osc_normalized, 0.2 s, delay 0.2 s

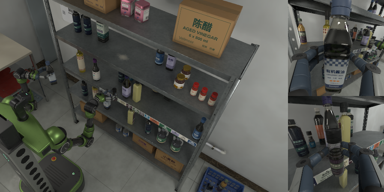R 656 -256 1054, 86 -51 1, -51 -86 0, 28, tips 0 -24 145, 12 19 146, -12 22 147. L 491 300 1102, 88 -48 0, -48 -88 0, 51, tips 0 36 145, 12 -33 146, -12 -32 146. Base. Camera -324 -1060 2442, 59 32 -74, 55 -83 8

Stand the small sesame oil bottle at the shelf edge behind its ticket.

[0.008, -0.305, 0.001, -0.005, 0.005, 0.222, 0.79, 0.000, 0.000, 0.000, 0.000, 0.000, 0.000, 0.000, 0.000, 0.000, 0.000, 0.000, 0.000, 0.000, 0.000, 0.000, 0.43, 0.000, 0.000, 0.000, 0.000, 0.000, 0.000, 0.000, 0.000, 0.000, 0.000, 0.000, 0.000]
